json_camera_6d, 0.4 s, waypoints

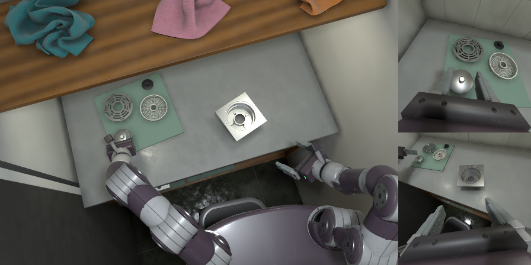R 304 75 1125, -49 -27 83, 69 -70 18, 94. L -305 12 1303, -22 -55 81, 96 -29 7, 51. Base. Camera 1356, 0 -25 -97
{"right": {"position": [0.304, 0.075, 1.125], "rotation": [-0.532, -0.656, -0.535, 0.688, -0.704, 0.179], "gripper": 0.094}, "left": {"position": [-0.305, 0.012, 1.303], "rotation": [-0.196, -0.785, -0.588, 0.955, -0.288, 0.067], "gripper": 0.051}, "base": [0.000, 0.000, 0.000]}

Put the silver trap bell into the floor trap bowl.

{"right": {"position": [0.304, 0.074, 1.125], "rotation": [-0.533, -0.656, -0.534, 0.688, -0.704, 0.179], "gripper": 0.094}, "left": {"position": [-0.308, 0.012, 1.337], "rotation": [-0.190, -0.786, -0.588, 0.955, -0.286, 0.073], "gripper": 0.046}, "base": [0.000, 0.000, 0.000]}
